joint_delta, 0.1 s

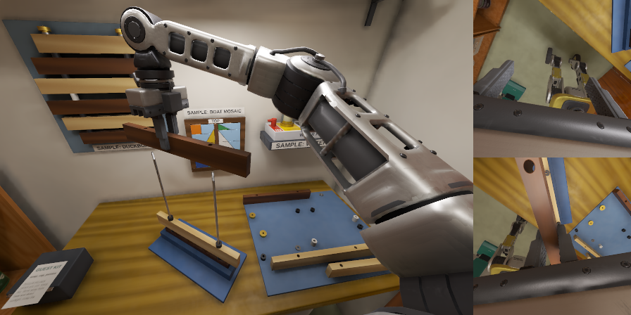R joints 114 20 -90 67 108 -106 21, 505 -103 425, 0 0 -100, 49 -87 0, 18. L joints 127 55 -89 113 -56 110 -116, 330 220 445, 0 0 -100, 0 -100 0, 110. Torso joints 479. Base. Head -32 29. Camera 117 -48 579, 74 -47 -48, -53 -85 0

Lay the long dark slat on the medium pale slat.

R494502500508497505503483 L500501500501500500500500 B500500500
